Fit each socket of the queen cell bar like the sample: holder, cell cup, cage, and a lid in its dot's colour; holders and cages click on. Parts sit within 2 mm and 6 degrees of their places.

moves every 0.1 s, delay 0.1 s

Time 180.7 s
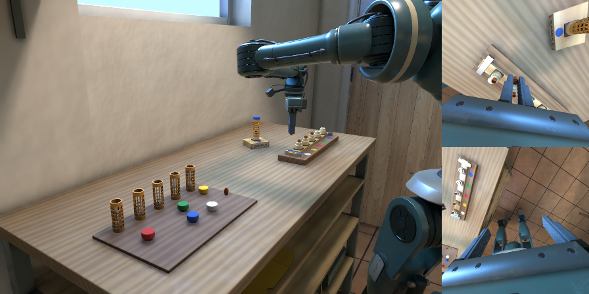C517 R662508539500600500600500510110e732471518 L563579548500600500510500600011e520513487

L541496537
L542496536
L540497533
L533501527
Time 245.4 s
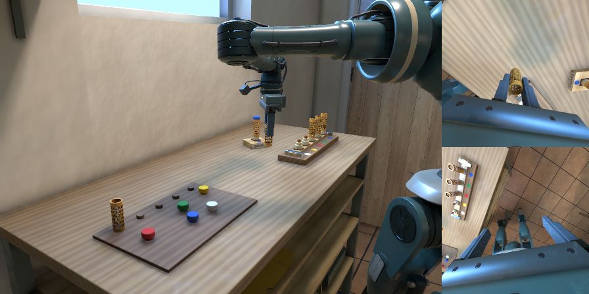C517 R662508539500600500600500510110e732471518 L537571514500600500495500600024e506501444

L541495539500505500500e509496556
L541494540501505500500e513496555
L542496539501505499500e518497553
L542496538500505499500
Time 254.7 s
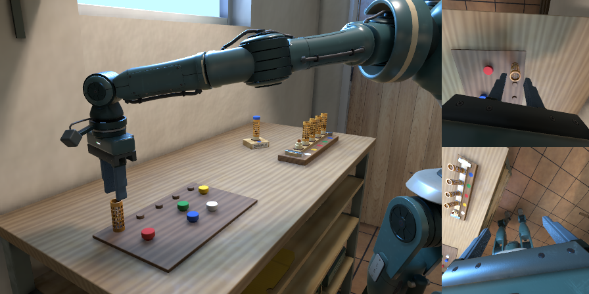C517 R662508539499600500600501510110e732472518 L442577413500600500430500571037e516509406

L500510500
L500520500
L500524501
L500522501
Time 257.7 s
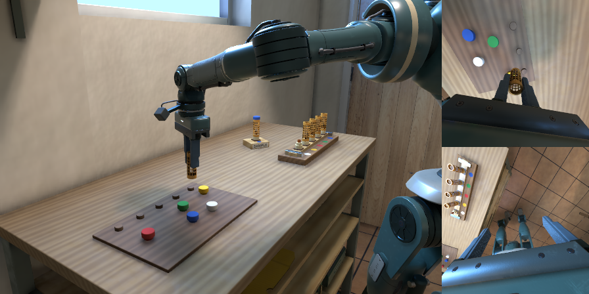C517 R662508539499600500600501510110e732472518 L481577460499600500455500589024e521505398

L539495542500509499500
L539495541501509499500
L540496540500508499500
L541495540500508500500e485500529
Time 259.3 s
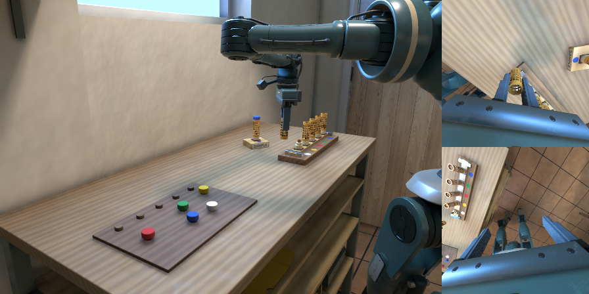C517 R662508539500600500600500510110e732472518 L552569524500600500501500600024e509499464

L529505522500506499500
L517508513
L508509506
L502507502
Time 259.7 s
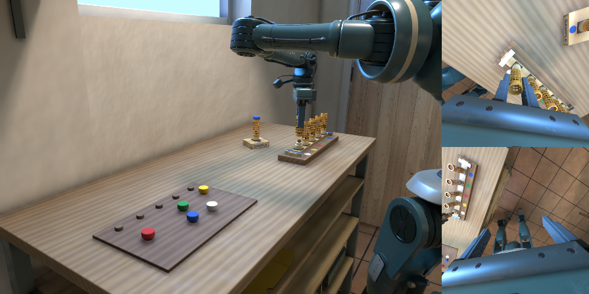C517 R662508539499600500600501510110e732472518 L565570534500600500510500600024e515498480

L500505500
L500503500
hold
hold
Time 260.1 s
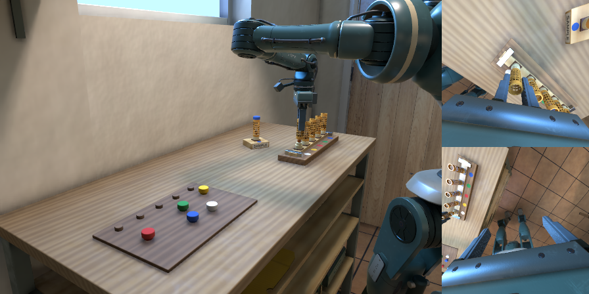C517 R662508539499600500600501510110e732472518 L565573534500600500509500600024e515499481

hold
L499504500
L499508500
L499508500
L500506500
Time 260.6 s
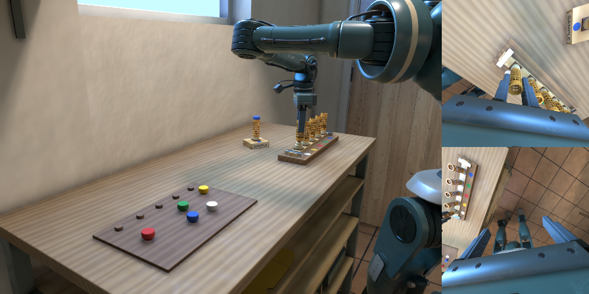C517 R662508539499600500600501510110e732472518 L565574534500600500509500600024e515500481

L500505500
L500505500
hold
hold
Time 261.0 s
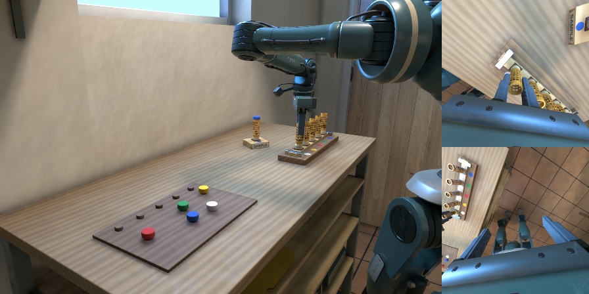C517 R662508539499600500600501510110e732472518 L565577534500600500509500600024e515501481

hold
L500502500
L500503500500500500507
L500503500
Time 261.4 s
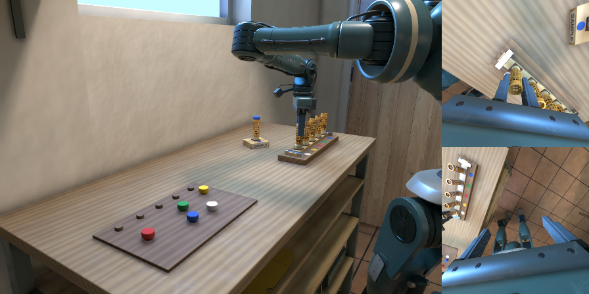C517 R662508539499600500600501510110e732472518 L565577534500600500509500600024e515501481

hold
hold
L500498500
L500487499
L500475499
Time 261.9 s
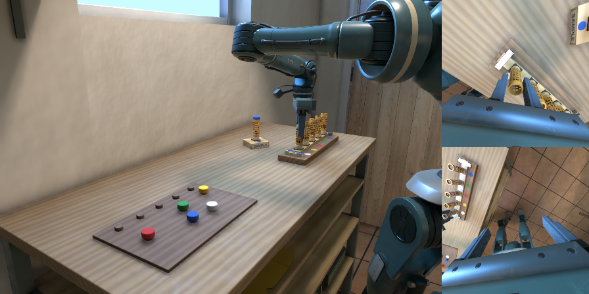C517 R662508539499600500600501510110e732472518 L565578534500600500509500600031e515501481

L500473500
L500480500
L500489500
hold
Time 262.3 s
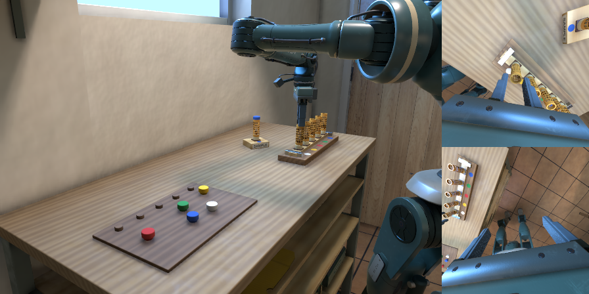C517 R662508539499600500600501510110e732472518 L565568534500600500509500600031e515498479

hold
L500500500500500500484
hold
L500499500
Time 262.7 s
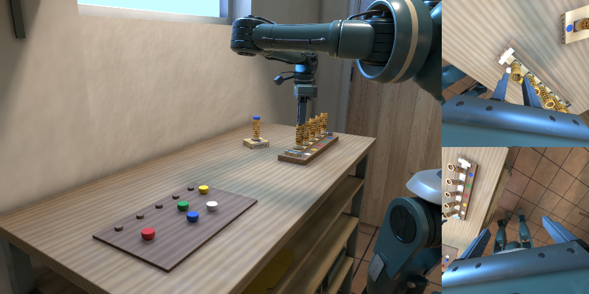C517 R662508539499600500600501510110e732472518 L565567534500600500509500600029e514498479

hold
L500500500
L500505500
L500511500
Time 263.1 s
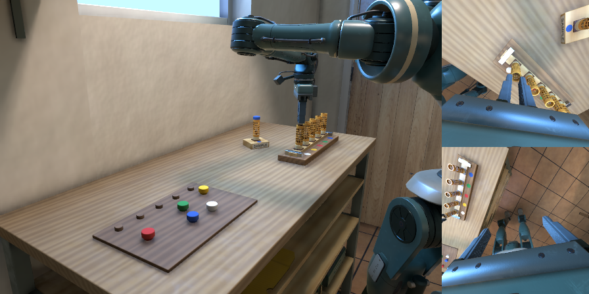C517 R662508539499600500600501510110e732472518 L565567534500600500509500600015e514498479

L500516500
L500517500e502501503
L500516500e502503504
Le502505503
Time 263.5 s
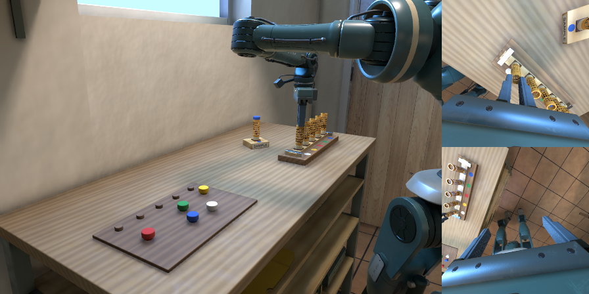C517 R662508539499600500600501510110e732472518 L565570534500600501509499600015e515498480

hold
hold
L500507499
L500498499
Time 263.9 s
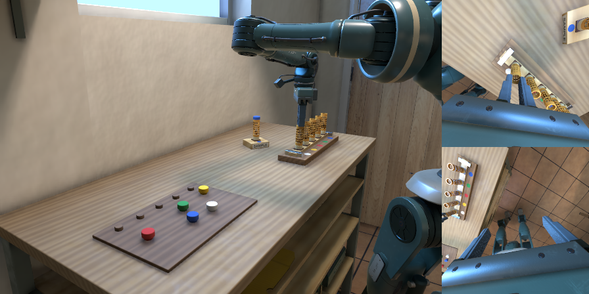C517 R662508539499600500600501510110e732472518 L565570534500600501509499600015e515498480

L498491498
L493486495500500500505
L480488487
L467496479500500500506
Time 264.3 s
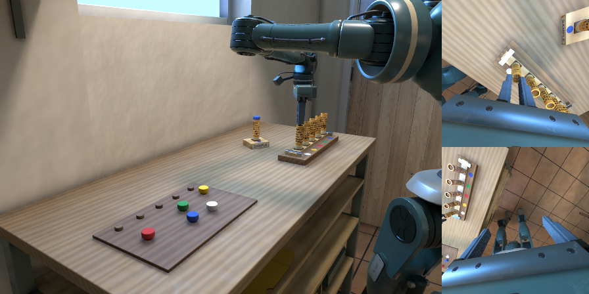C517 R662508539499600500600501510110e732472518 L564567533500600500509500600018e514497478

L458503472
L455508468500500500505
L455510465
L456510463500501500505
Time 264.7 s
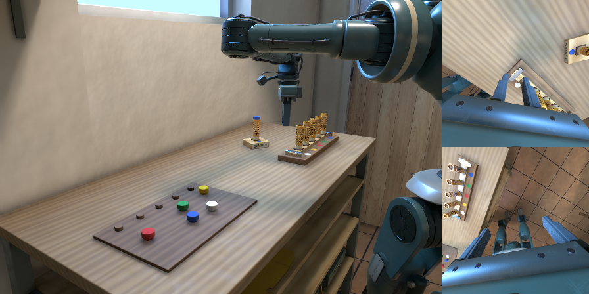C517 R662508539499600500600501510110e732472518 L550566525500600500509500600028e507499460

L458510462
L460510460500500501504
L462511458e508507446
L463511457
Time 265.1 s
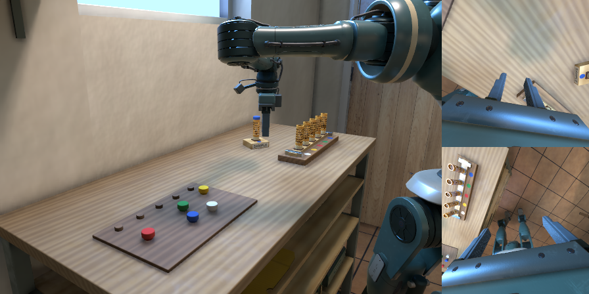C517 R662508539499600500600501510110e732472518 L530571507500600500510500599038e506502436

L465510456
L467510454
L469510453e520503454
L471510452e522504458
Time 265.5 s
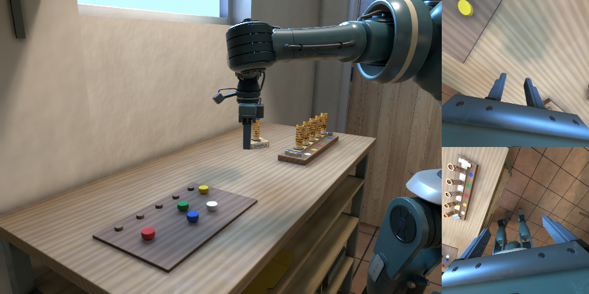C517 R662508539499600500600501510110e732472518 L515575488500600500510500600038e512504414

L473511451e524500459
L475511449e525498463
L477510448e526497466
L479509448e526497470
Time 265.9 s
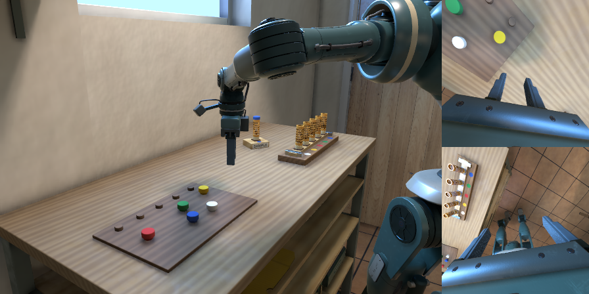C517 R662508539499600500600501510110e732472518 L503580468500600500510500600038e522504397

L482510446e527496472
L484511447
L487513455e516489485
L490515464e508481493
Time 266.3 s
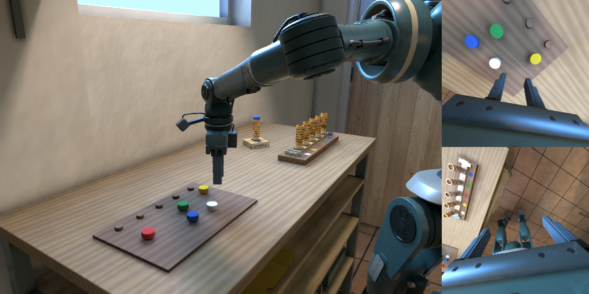C517 R662508539499600500600501510110e732472518 L495584445500600500510500600038e533503385

L494514478e500483500
L497512490e496491504
Le496497504
L500502500
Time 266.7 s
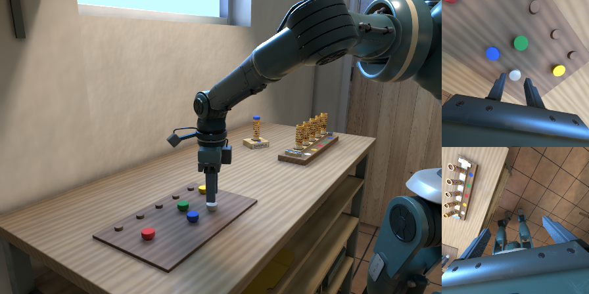C517 R662508539499600500600501510110e732472518 L492589435500600500510500600038e534497384

hold
hold
L500508501e496497503
L500515501e491494508
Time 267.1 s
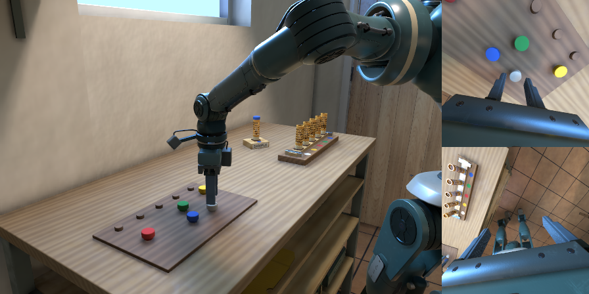C517 R662508539499600500600501510110e732472518 L492590435500600500510500600038e533497385

L500514501e491497508
L500510500e495500505
hold
hold
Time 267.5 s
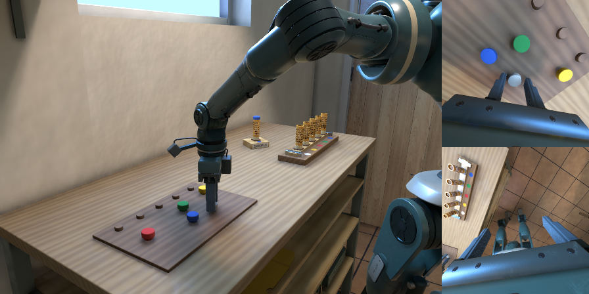C517 R662508539500600500600501510110e732472518 L492595435500600500510500599038e530496388

hold
L500500500500500500486
hold
hold
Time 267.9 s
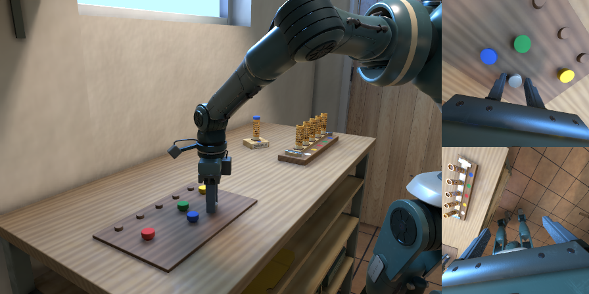C517 R662508539499600500600501510110e732473518 L492596435500600500510500600038e530496388

hold
hold
hold
L500492503
L502484508
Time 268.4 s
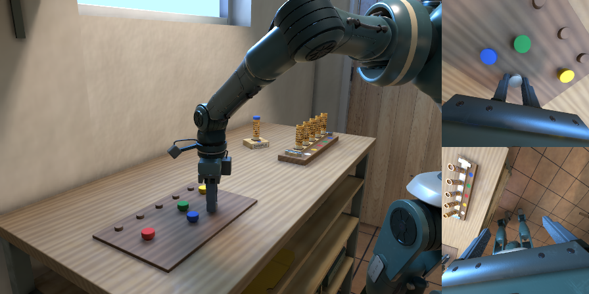C517 R662508539499600500600501510110e732473518 L492595435500600500510500600026e530496388

L506480523
L509481539e488498512
L513484550500500500500e483502517
L515486553e480503522
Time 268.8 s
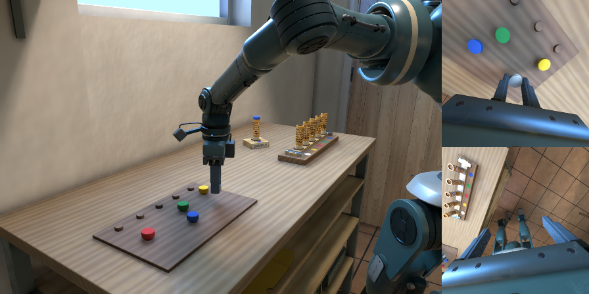C517 R662508539499600500600501510110e732472518 L495587447500600500510500600026e528493390

L518488553e479506524
L520487553e479507526
L523487552e479506529
L525487551e479506534
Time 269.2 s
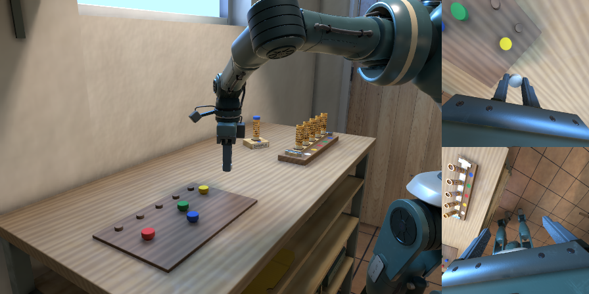C517 R662508539499600500600501510110e732472518 L503582469500600500510500600026e520495400

L526487550e480507537
L528487549e482510538
L531487547
L533487546
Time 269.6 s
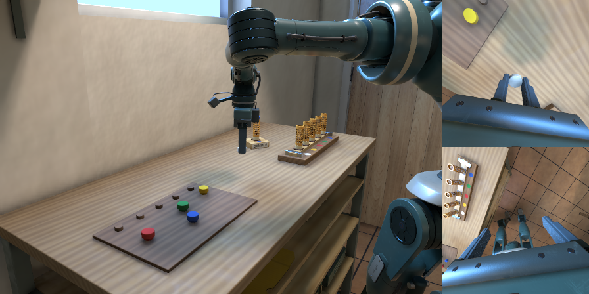C517 R662508539499600500600501510110e732472518 L513577487500600500510500600026e511498415

L535487544
L537487542
L538487540
L540487540
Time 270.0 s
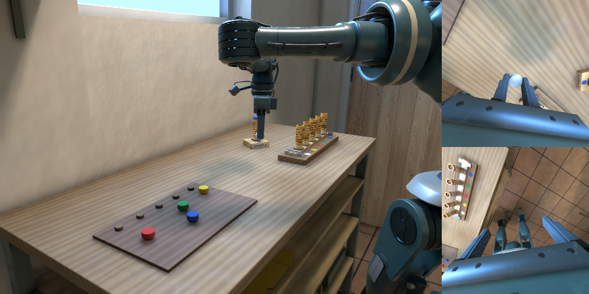C517 R662508539499600500600501510110e732472518 L528572506499600500510500600026e506502435

L542487538
L544487536500500499500
L545487534e509499553
L545489532
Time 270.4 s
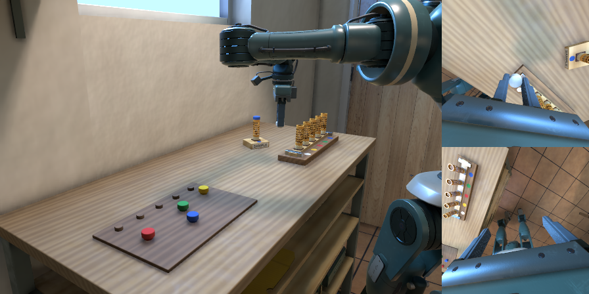C517 R662508539500600500600500510110e732472518 L545566522500600500509500600026e507504457

L540494527
L533500520
L520505512
L510507505
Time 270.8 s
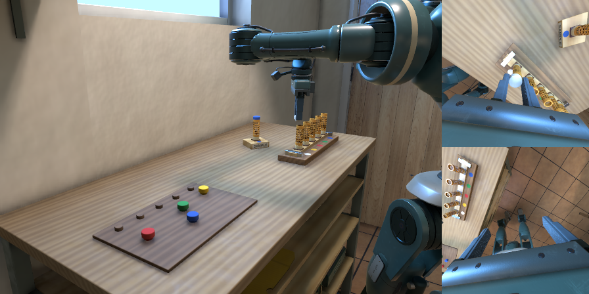C517 R662508539500600500600501510110e732472518 L564564534500600500509500600026e513504476

L503507502
L500505501
hold
hold
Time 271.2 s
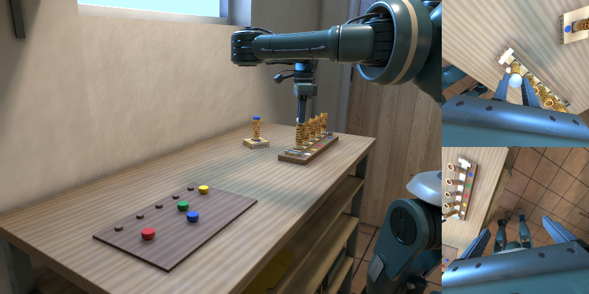C517 R662508539499600500600501510110e732472518 L565566535500600500509500600026e514505479

hold
L500502500
L500504500
L500505500
L500506500
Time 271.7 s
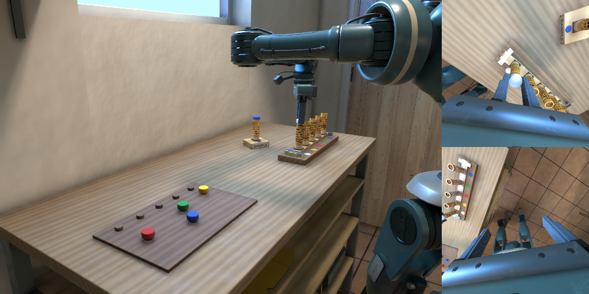C517 R662508539499600500600501510110e732472518 L565567535500600500509500600026e514505478

L500506500
L500505500
L501503500
hold
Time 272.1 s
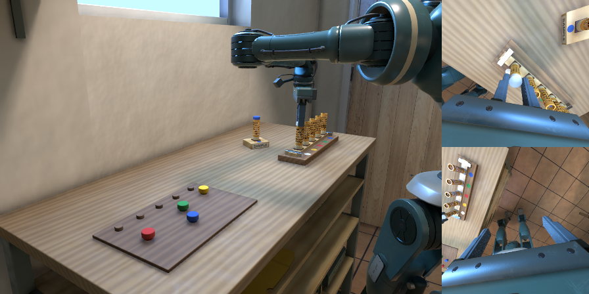C517 R662508539499600500600501510110e732472518 L565570535500600500509500600026e514506479

hold
hold
L500501500500500500512
hold
hold
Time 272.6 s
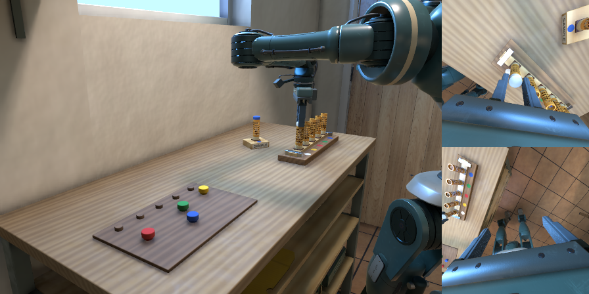C517 R662508539499600500600501510110e732472518 L565570535500600500509500600034e514506479

hold
L499495500
L499488499
L493485494
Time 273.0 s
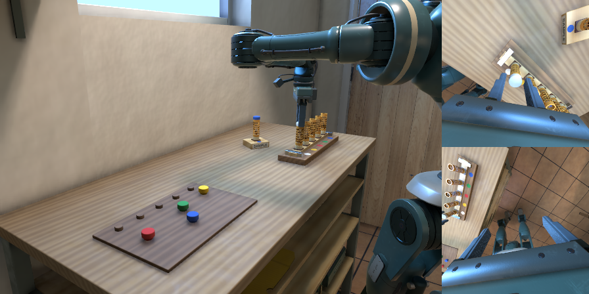C517 R662508539499600500600501510110e732472518 L565569535500600500509500600038e514506479

L481489486
L469497478
L460505470
L457510466
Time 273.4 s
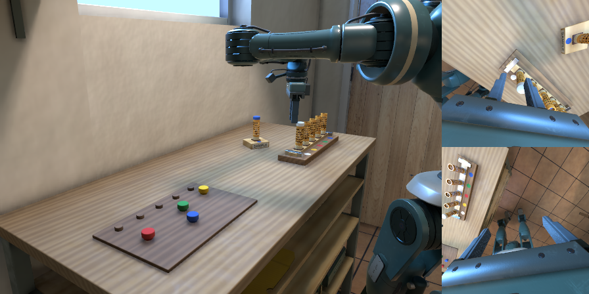C517 R662508539499600500600501510110e732472518 L558565530500600500509500600038e510504470

L457512465
L457512464
L458512464
L459511463
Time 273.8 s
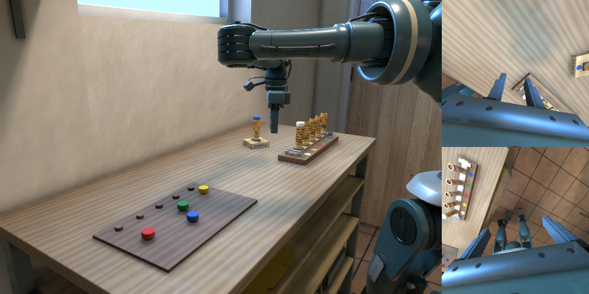C517 R662508539499600500600501510110e732472518 L537570513500600500509500600038e506503448

L459511462
L459512461e507495454
L460512461e510496457
L461511461e512496460
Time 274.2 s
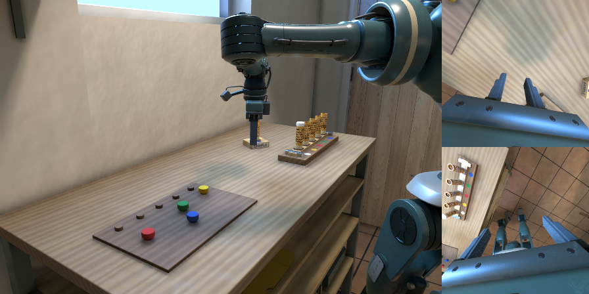C517 R662508539499600500600501510110e732473518 L520575497501600500510500600038e508500427

L462511460
L463512459
L463511458500500501500
L464511458e513496476
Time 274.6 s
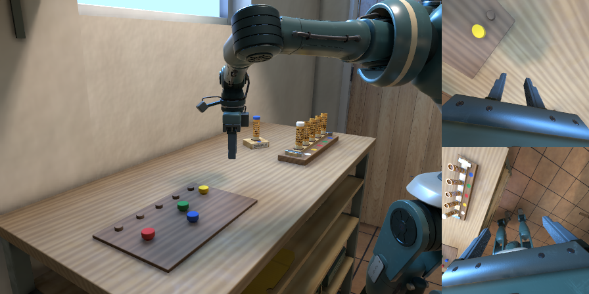C517 R662508539499600500600501510110e732473518 L506579482501600500509500600038e513498412

L465512458e512498479
L468514461e510500483
L473516467
L482516477
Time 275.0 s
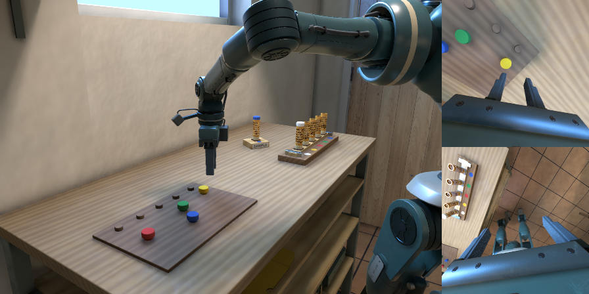C517 R662508539499600500600501510110e732472518 L489585463500600500509500600038e518496403

L491513488
L497509496
hold
hold
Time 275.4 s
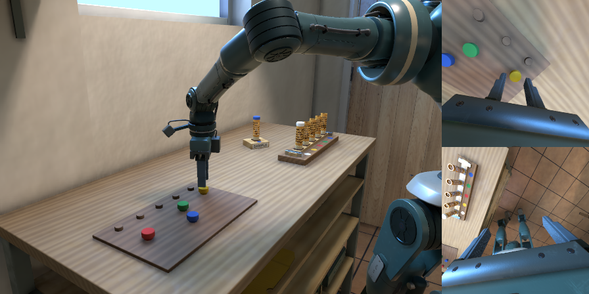C517 R662508539499600500600501510110e732472518 L486590459500600500510500600038e518497402

hold
L501507501
L501514501
L500515500
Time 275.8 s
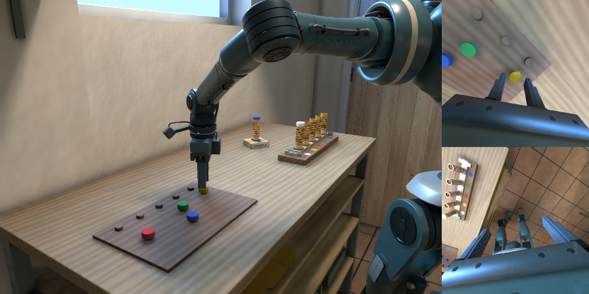C517 R662508539499600500600501510110e732472518 L486592459500600500510500600038e518497403

L499510500
L500505500
hold
hold
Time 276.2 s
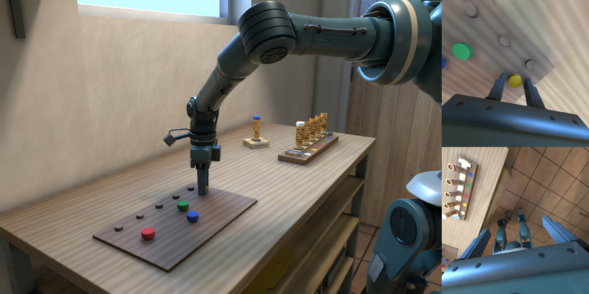C517 R662508539499600500600501510110e732472518 L486596459500600500510500600038e516498405

L500500500500500500486
hold
hold
hold
hold
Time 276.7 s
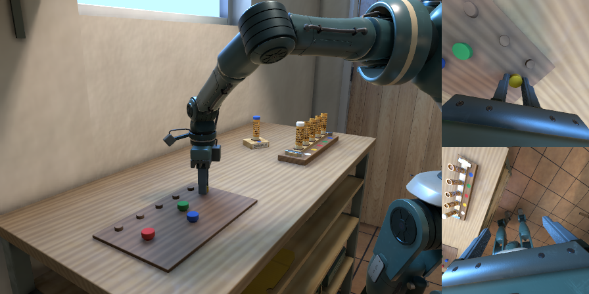C517 R662508539499600500600501510110e732472518 L486596459500600500510500600026e517498405

hold
L501491501
L504482504
L513477515e503499495
L522477527
